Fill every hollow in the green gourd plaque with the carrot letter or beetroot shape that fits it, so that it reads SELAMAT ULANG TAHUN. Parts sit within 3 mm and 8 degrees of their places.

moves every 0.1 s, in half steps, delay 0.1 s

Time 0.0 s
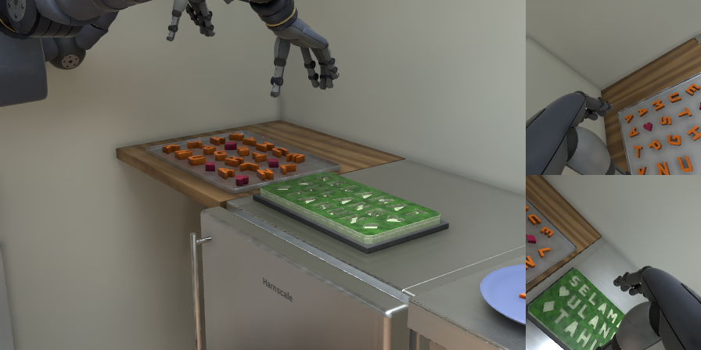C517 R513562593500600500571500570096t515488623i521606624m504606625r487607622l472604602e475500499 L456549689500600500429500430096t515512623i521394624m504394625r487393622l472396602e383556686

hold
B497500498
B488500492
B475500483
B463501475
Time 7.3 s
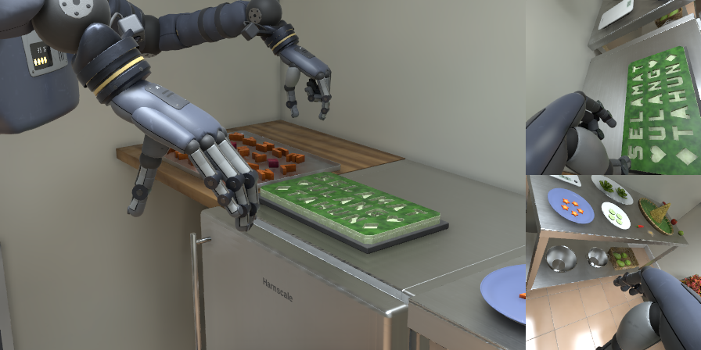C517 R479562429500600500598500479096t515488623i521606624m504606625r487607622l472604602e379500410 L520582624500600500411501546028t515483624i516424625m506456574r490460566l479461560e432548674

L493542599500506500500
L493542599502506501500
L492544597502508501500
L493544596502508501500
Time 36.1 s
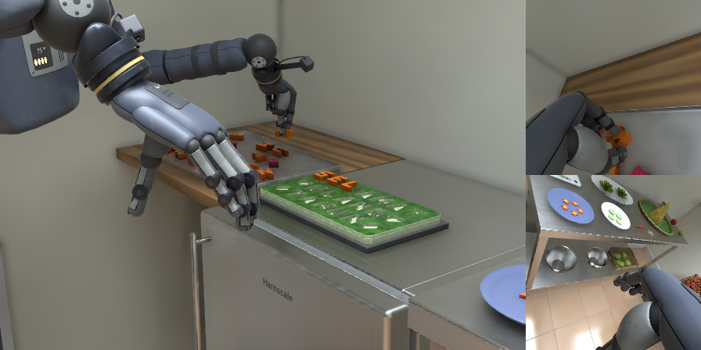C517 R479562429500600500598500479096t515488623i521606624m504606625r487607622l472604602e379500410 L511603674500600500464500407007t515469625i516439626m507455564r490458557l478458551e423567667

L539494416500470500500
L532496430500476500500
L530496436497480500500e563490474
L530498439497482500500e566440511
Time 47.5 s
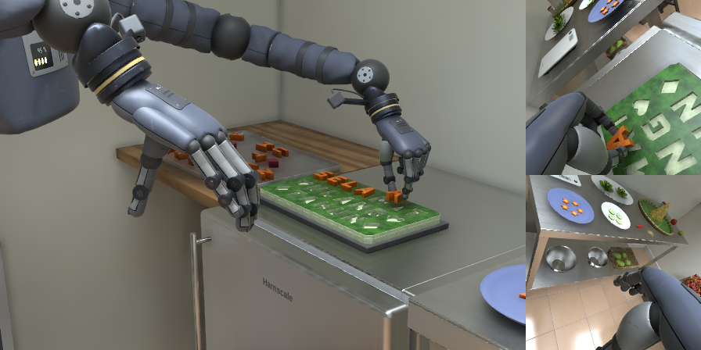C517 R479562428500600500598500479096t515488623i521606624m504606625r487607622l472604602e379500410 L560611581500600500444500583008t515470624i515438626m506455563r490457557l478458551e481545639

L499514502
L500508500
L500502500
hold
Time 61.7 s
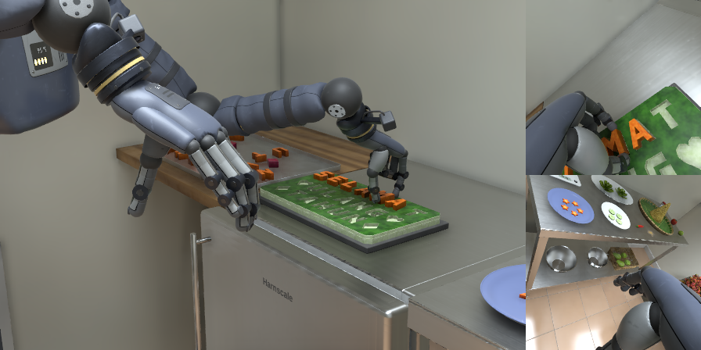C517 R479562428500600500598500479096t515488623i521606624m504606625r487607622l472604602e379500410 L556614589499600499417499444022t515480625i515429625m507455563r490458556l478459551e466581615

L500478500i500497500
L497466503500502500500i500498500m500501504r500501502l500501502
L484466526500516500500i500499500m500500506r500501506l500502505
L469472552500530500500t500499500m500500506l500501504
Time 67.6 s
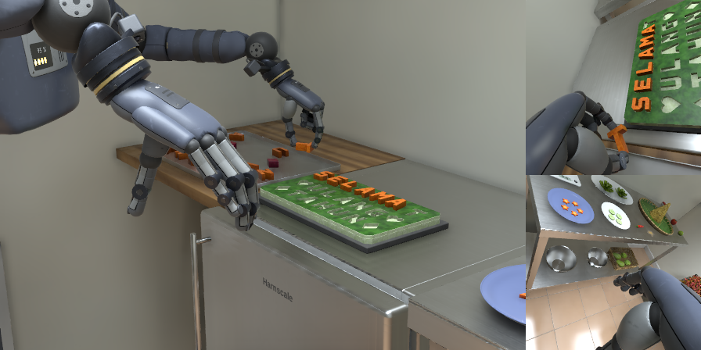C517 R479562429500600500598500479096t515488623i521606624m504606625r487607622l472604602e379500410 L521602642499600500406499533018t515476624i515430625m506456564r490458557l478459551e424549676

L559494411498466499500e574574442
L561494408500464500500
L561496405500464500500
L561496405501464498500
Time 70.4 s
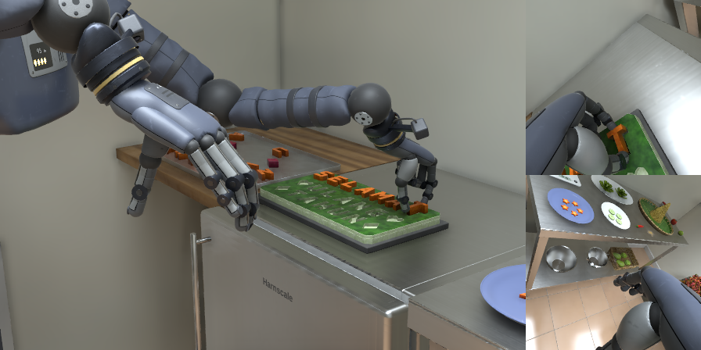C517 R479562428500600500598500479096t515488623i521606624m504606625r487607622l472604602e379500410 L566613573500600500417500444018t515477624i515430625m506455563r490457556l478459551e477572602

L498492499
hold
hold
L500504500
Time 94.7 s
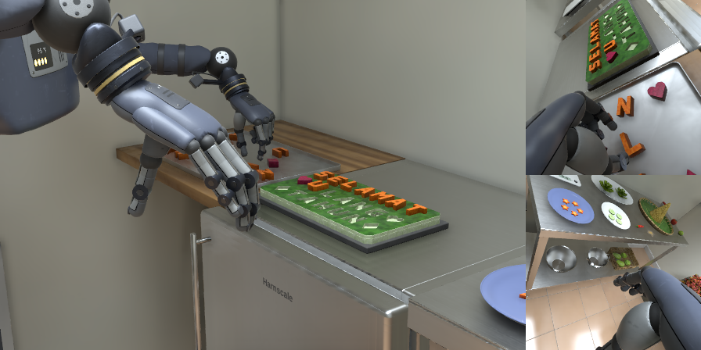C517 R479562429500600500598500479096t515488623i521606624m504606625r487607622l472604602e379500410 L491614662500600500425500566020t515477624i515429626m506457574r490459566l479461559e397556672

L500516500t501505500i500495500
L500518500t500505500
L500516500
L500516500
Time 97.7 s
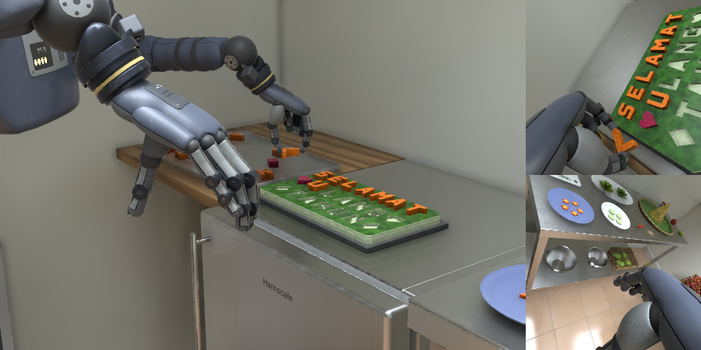C517 R479562429500600500598500479096t515488623i521606624m504606625r487607622l472604602e379500410 L513602629500600500400500495019t515477624i515430625m506455563r490458556l478459551e421557672

L542504434500466500500
L541506432500466500500
L539512434500464500500
L538520438500464500500
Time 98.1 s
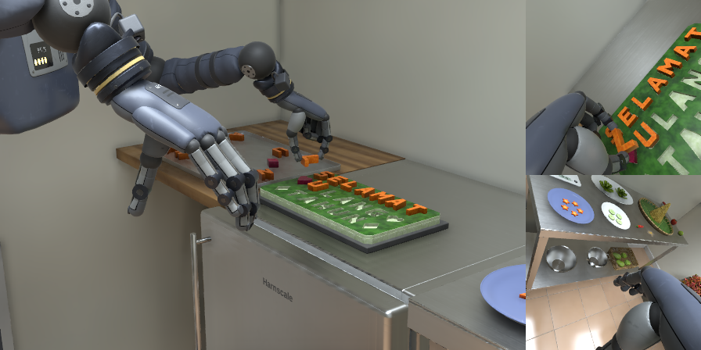C517 R479562429500600500598500479096t515488623i521606624m504606625r487607622l472604602e379500410 L522602615500600500405500468019t515477624i515430625m506455563r490458556l478459551e438571659

L531528450500468500500
L521532465500472500500
L511526481500482500500
L502516494
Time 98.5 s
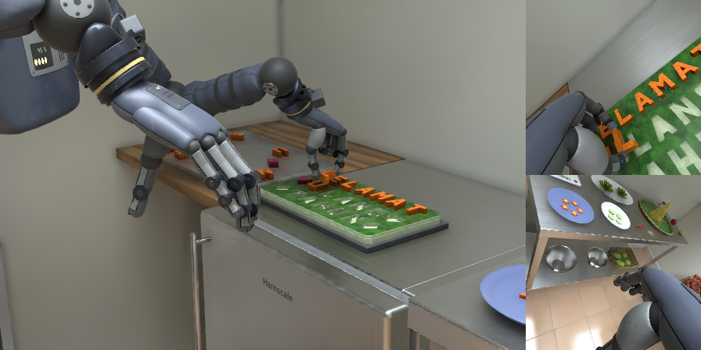C517 R479562428500600500598500479096t515488623i521606624m504606625r487607622l472604602e379500410 L529608604499600500416499446019t515477624i515430625m506455563r490458556l478459551e449581642

L500506500
L499502502
hold
hold
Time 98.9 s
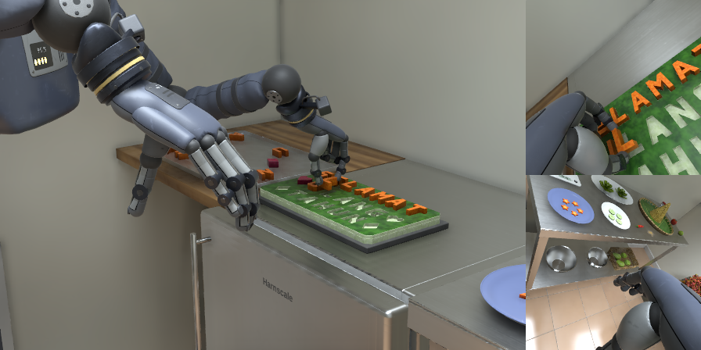C517 R479562429500600500598500479096t515488623i521606624m504606625r487607622l472604602e379500410 L529610603499600500418499443019t515477624i515430625m506455563r490458556l478459551e449582640

L498512499498500499500
L497522500
L497522500
L500516500
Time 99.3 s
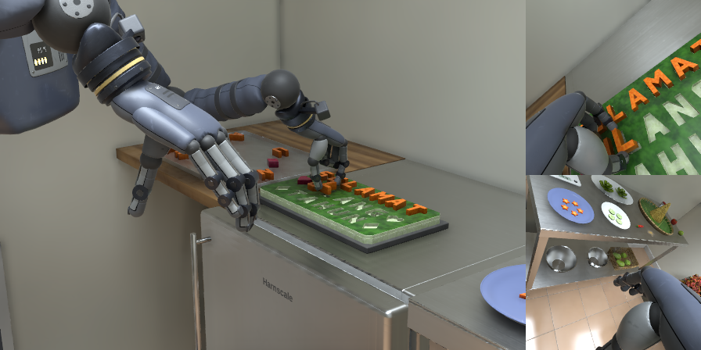C517 R479562428500600500598500479096t515488623i521606624m504606625r487607622l472604602e379500410 L529613603500600499418500443019t515477624i515430625m506455563r490458556l478459551e448582640

hold
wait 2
L500500500t500495499i500504499
L500502500t500499500i500501500
Lt500502500i500499500
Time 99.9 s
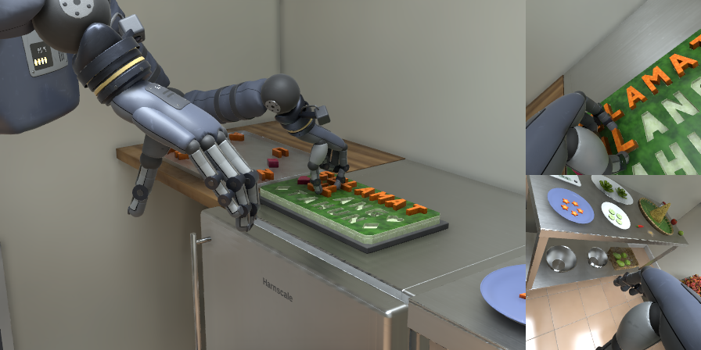C517 R479562429500600500598500479096t515488623i521606624m504606625r487607622l472604602e379500410 L529614603500600499418500443019t515477624i515430625m506455563r490458556l478459551e447583640

Lt500503500i500497500
L499496502t500503500i500496500
L499490502
L500478500m500501504r500501502l500501502
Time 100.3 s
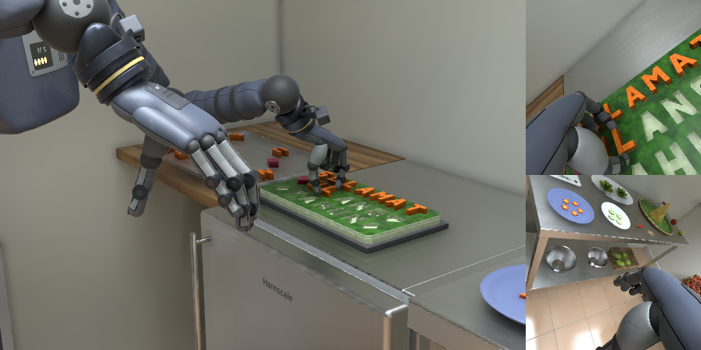C517 R479562428500600500598500479096t515488623i521606624m504606625r487607622l472604602e379500410 L529614603500600499418500443023t515480624i515427625m506455563r490458556l478459551e447583640

L499468504m500501507r500502506l500502505
L489466532503496500500m500501507r500501506
L477472565504494501500t500501500m500500506
L468482588503494503500m500500504r500500502l501500502
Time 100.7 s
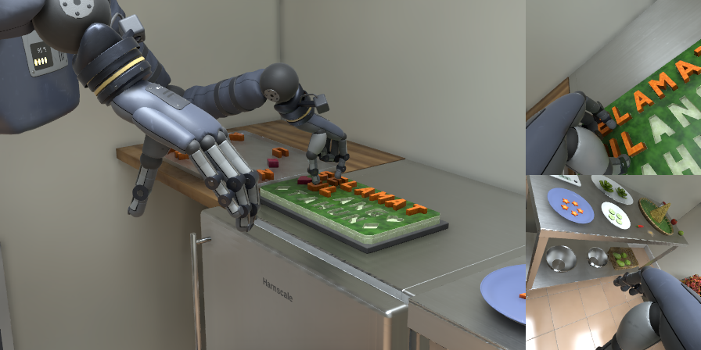C517 R479563428500600500598500479096t515488623i521606624m504606625r487607622l472604602e379500410 L528608606500600500418500442024t515481624i515425625m506457569r490460561l478461555e447581642

L465488601503492503500m500500503r500500502l501500502
L463492604503492503500r500500502e444458573
L463494604503494503500r500500502l500500502
L464496603503494503500r500500502
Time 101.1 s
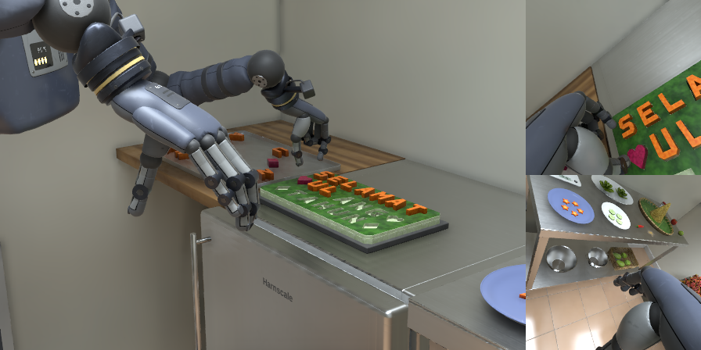C517 R479562429500600500598500479096t515488623i521606624m504606625r487607622l472604602e379500410 L520605626499600502421500438025t515481624i515425625m506457574r490460564l479461558e437575656

L464498603503492503500
L463500604505492504500
L463500604505492504500l501500501
L463500604503492503500
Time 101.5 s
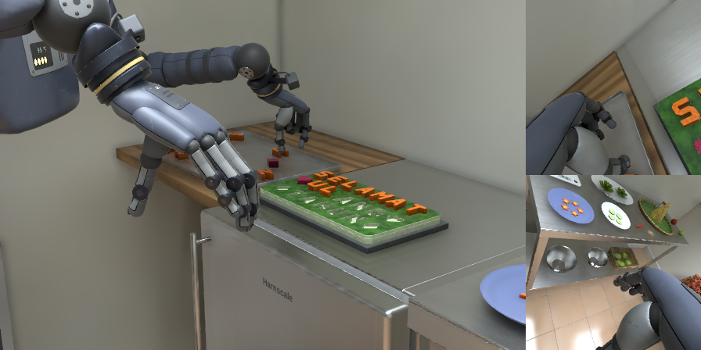C517 R479562429500600500598500479096t515488623i521606624m504606625r487607622l472604602e379500410 L512605649496600504425500434025t515481624i515425625m506457574r490460566l478461559e423565668

L463502604503494503500
L464504603505494504500
L464504603505492504500
L463504604503492503500
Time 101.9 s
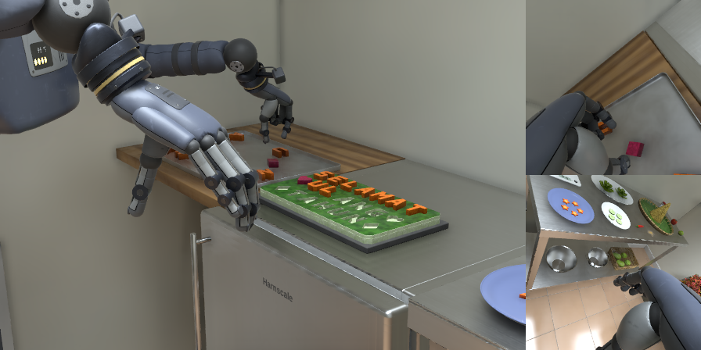C517 R479562429500600500598500479096t515488623i521606624m504606625r487607622l472604602e379500410 L503605671494600506428500431025t515481624i515425625m506457574r490460566l479461560e410561671

L464504605503492503500e462492502
L463506604505492504500e469488503
L464508603505494504500e476492501
L464510603503494503500e482492500
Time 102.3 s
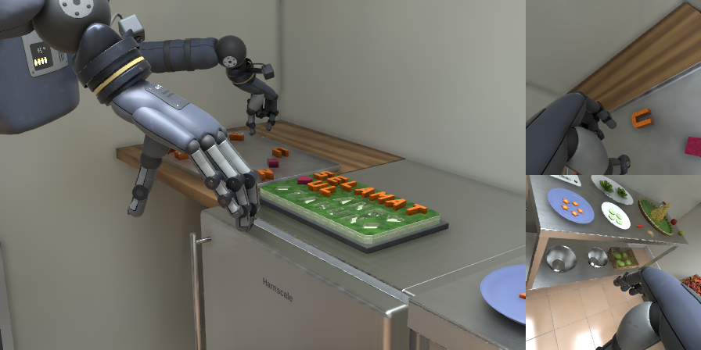C517 R479562429500600500598500479096t515488623i521606624m504606625r487607622l472604602e379500410 L495606694491599508432499427025t515481624i515425625m506457574r490460566l479461560e401559671

L464512603503492503500e487492503
L464512603503492503500e495492503
L464516600505494504500e501492506
L468520588506494502500e506492505
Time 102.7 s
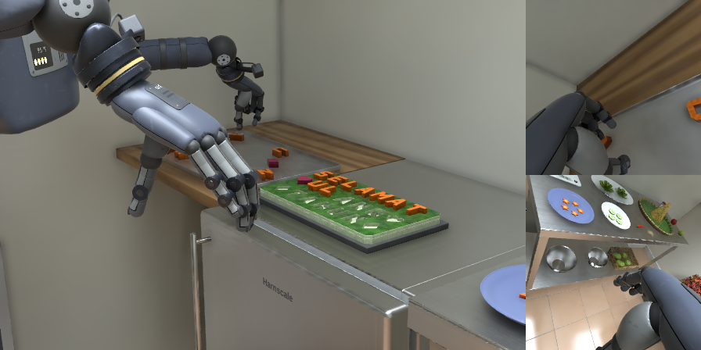C517 R479562429500600500598500479096t515488623i521606624m504606625r487607622l472604602e379500410 L486609716488599508436499423025t515481624i515425625m506457574r490460566l479461560e399558671

L475522570503494503500
L485518542502496501500
L496514517
hold
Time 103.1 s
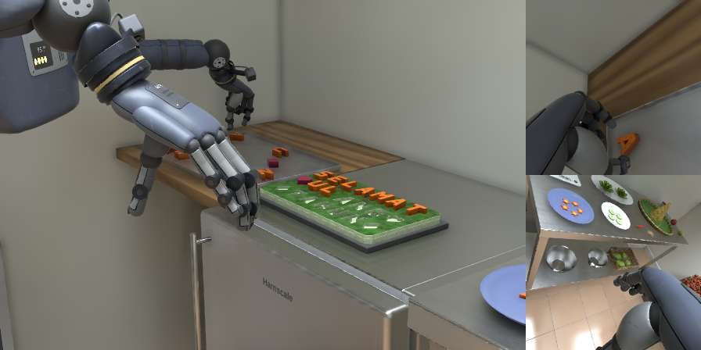C517 R479562429500600500598500479096t515488623i521606624m504606625r487607622l472604602e379500410 L481613732486599510439499421025t515481624i515425625m506457574r490460566l479461560e400556672

L500500500
hold
hold
L500508500t500496500i500504500
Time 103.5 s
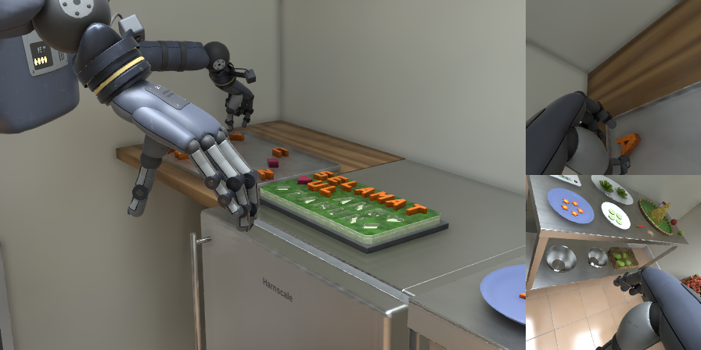C517 R479562429500600500598500479096t515488623i521606624m504606625r487607622l472604602e379500410 L481614732486599510439499421025t515481624i515425625m506457574r490460566l479461560e401556672

L500516500t500495500i500505500
L500518500i500505500
L498516499t501500500i500501500
L498514499t501496499i501505499m500500499r500500499l500500499
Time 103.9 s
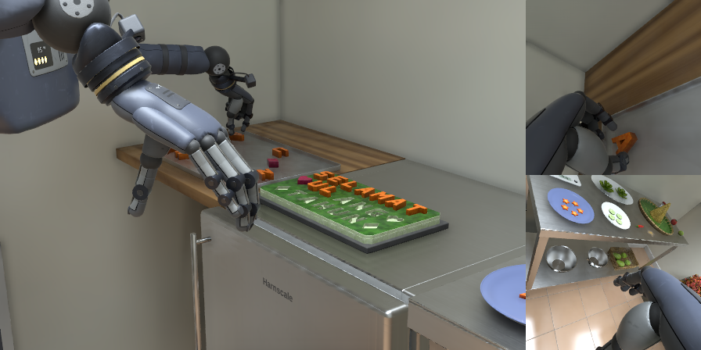C517 R479562429500600500598500479096t515488623i521606624m504606625r487607622l472604602e379500410 L481617732486599510439499421019t515477624i515430625m506457574r490460566l479461560e401557672

L500512500t500498500i500502500m500500501r500500501l500500499
L500508500t500497500i500504500m500499500r500501500
Lt500494499i500506499m500500498r500500498l500499498
L500500500t500499500i500502500m500499500r500500499l500500501
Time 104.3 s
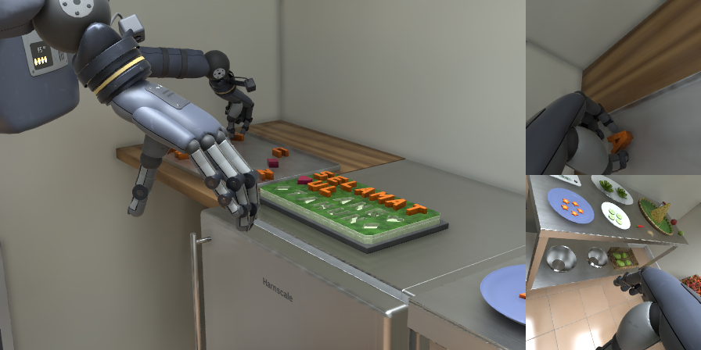C517 R479562429500600500598500479096t515488623i521606624m504606625r487607622l472604602e379500410 L480619732486598510439499421015t515475624i515433625m506456574r490460566l479461559e402558671

Lt500501500i500498500m500500501r500500501
Lt500499501i500501501
Li500503500r500500501
L502502501t500496500
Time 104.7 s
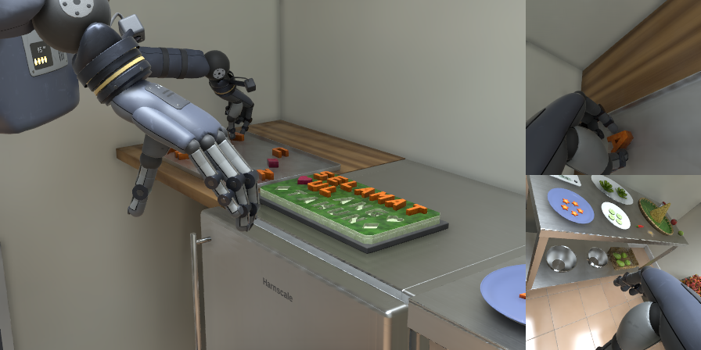C517 R479562429500600500598500479096t515488623i521606624m504606625r487607622l472604602e379500410 L480619732486599510439499421012t515473624i516434626m507456574r490460566l478461560e402558671

Lt500495500i500505500
L500500500
Lt500499500i500501500
L500498500t500495498i500505498m500500498r500500498l501500498
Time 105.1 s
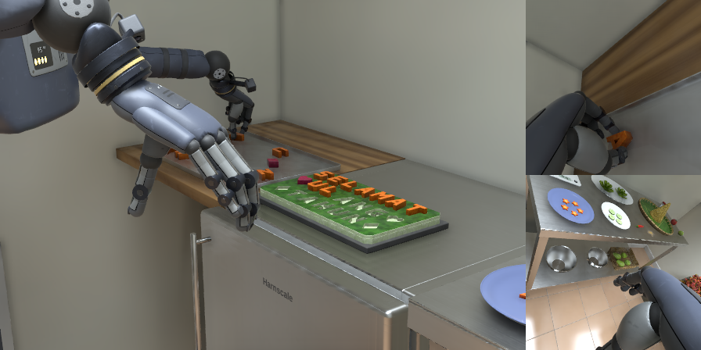C517 R479562429500600500598500479096t515488623i521606624m504606625r487607622l472604602e379500410 L481619732486599510439499421008t515470625i515437626m507456574r490460566l478461560e402558671

L500486500t500493497i501507497m500500497r500500497l501500497
L501474498500498500500t500491498i501509498
L506466484500490500500i501508498m500500497r500500497l501500497
L513462466500482500500t501491498m500500497r500500497
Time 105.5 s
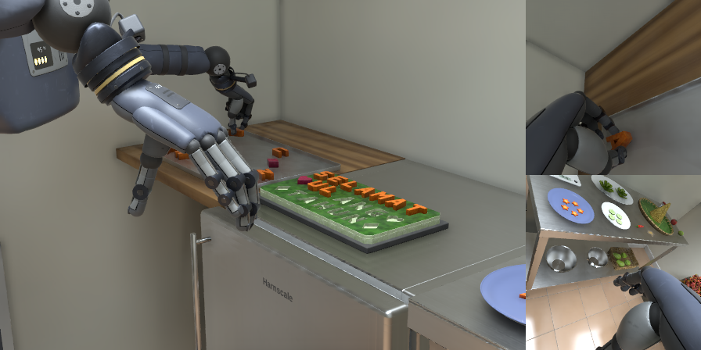C517 R479562429500600500598500479096t515488623i521606624m504606625r487607622l472604602e379500410 L481616732486599510440499420007t515469624i515438625m507456571r490460563l479461557e401558672

L523462438500476500500m500500497l501500497
L534466416500476500500t501491498i501509498m500500497r500500497e519500503
L538472404502476501500i501509497m500500497l500500498
L538478401502476501500m500500497r500499497l500499498
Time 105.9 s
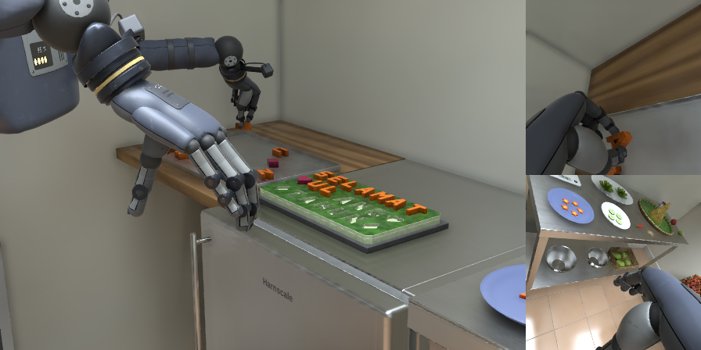C517 R479562429500600500598500479096t515488623i521606624m504606625r487607622l472604602e379500410 L487608717485599508455500411007t515469624i515438626m507456568r490460560l479461554e403558672

L538484401499476502500
L540486403497476500500m500500497l500499498e558500502
L539488400497476500500
L539488400499476502500m500499498r499499499l500499499
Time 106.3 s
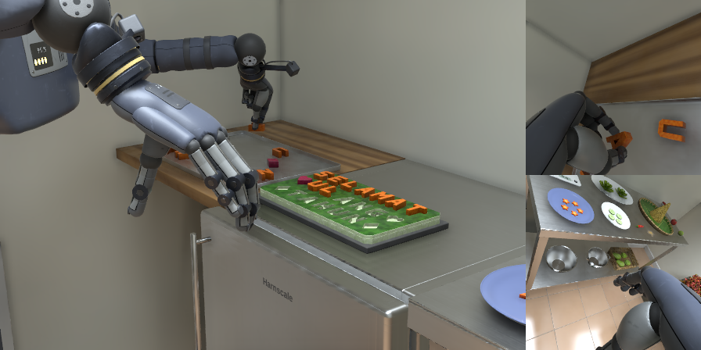C517 R479562429500600500598500479096t515488623i521606624m504606625r487607622l472604602e379500410 L495604696484599505472500404007t515470624i515439625m507456565r490459558l479460552e413559672

L539490400499476502500
L538492401499476502500
L533494413500480500500r500499499l500499499
L532494425498484499500e564484489
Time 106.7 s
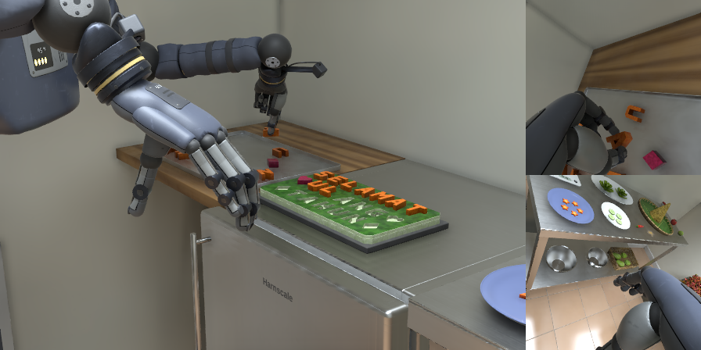C517 R479562429500600500598500479096t515488623i521606624m504606625r487607622l472604602e379500410 L504602675483598502489500401007t515469624i515439625m507455563r490459557l478459551e429562669

L528496429497486500500e566438511
L524496437497484500500e568424512
L523498438497484500500e567434501
L522498440497484500500e565444491
